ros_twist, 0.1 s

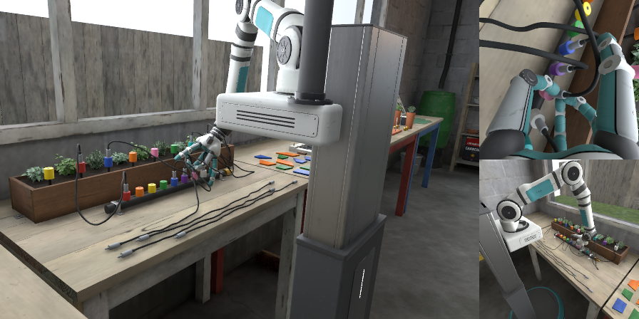R 537 -82 72, 23 59 -77, 94 -34 3, 10, tips 0 -13 132, 90 -29 145, 7 11 132, -6 12 134, -89 -29 145. Base. Camera -383 826 455, 59 -77 -25, -78 -62 5

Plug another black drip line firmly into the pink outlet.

twist: {linear: {x: -0.005, y: -0.014, z: -0.002}, angular: {x: -0.21, y: 0.10, z: 0.00}}
gripper: {position: 0.000}
thumb: {thumb_x: 0.000, thumb_y: 0.000, thumb_z: 0.000}
index: {index_x: 0.000, index_y: 0.000, index_z: 0.000}
middle: {middle_x: 0.000, middle_y: 0.000, middle_z: 0.000}
ring: {ring_x: 0.000, ring_y: 0.000, ring_z: 0.000}
little: {little_x: 0.000, little_y: 0.000, little_z: 0.000}
cmd_vel: {linear: {x: 0.000, y: 0.000}, angular: {z: 0.00}}
